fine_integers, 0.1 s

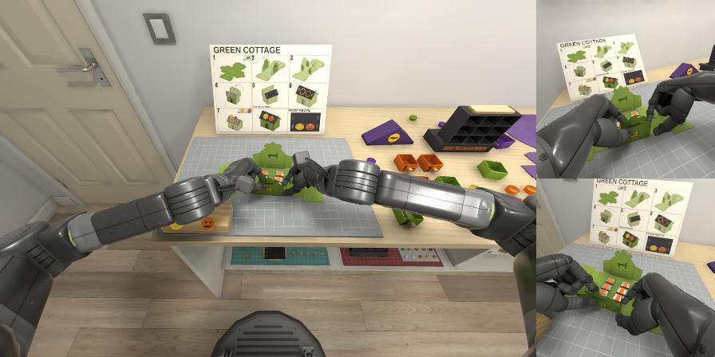R 451 -50 58, 5 53 -85, 100 -10 0, 9, tips 15 29 124, 15 63 125, 7 44 74, -10 40 66, -21 39 60. L 449 13 73, 19 -55 -81, -97 4 -26, 0, tips 16 -43 124, 17 -54 126, 6 -45 63, -10 -41 56, -22 -40 52. Base. Head 0 45. Camera 107 0 493, 65 0 -76, 0 -100 0
45150,-4974,5809,-20057,-18203,-5718,936,1509,2909,12423,1512,6337,12541,657,4352,7445,-976,3997,6647,-2145,3932,5982,44913,1312,7267,18508,-20889,8281,0,1574,-4269,12408,1665,-5392,12551,633,-4460,6329,-974,-4145,5636,-2150,-4045,5165,0,0,0,-7,7871

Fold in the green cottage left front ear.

44919,-3378,5818,-20061,-18200,-5742,1019,1527,2896,12456,1449,6512,12551,662,4366,7429,-977,4000,6661,-2112,3890,5957,44894,1285,6915,18519,-20881,8196,0,1629,-5394,12001,1864,-4236,12094,633,-4458,6305,-976,-4336,5558,-2144,-4130,5080,3,8,2,10,7865
